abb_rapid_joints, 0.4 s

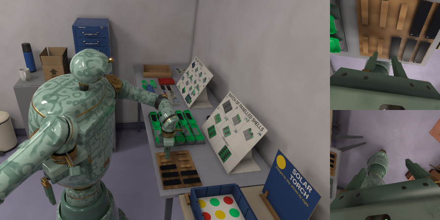R joints 117 93 -62 140 -127 165 -173, 238 -364 317, 1 1 -100, -43 -90 -1, 110. L joints 67 36 -65 117 118 -134 143, 418 144 79, 0 1 -100, 34 -94 -1, 40. Torso joints 295. Base. Camera 601 -789 895, -19 84 -51, 97 25 6
T_ROB_R: MoveAbsJ [117.0,93.0,-61.5,139.5,-127.3,164.5,-173.2], vmax, fine, tool0;
T_ROB_R: g_MoveTo 110.0;
T_ROB_L: MoveAbsJ [67.0,35.8,-65.4,117.5,118.2,-133.9,142.5], vmax, fine, tool0;
T_ROB_L: g_MoveTo 40.0;
Set_torso [295.4];
Set_base [0.0,0.0,0.0];

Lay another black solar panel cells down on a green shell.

T_ROB_R: MoveAbsJ [117.0,93.1,-61.7,139.5,-127.0,164.2,-173.0], vmax, fine, tool0;
T_ROB_L: MoveAbsJ [66.3,29.9,-67.2,111.4,112.6,-131.1,147.5], vmax, fine, tool0;
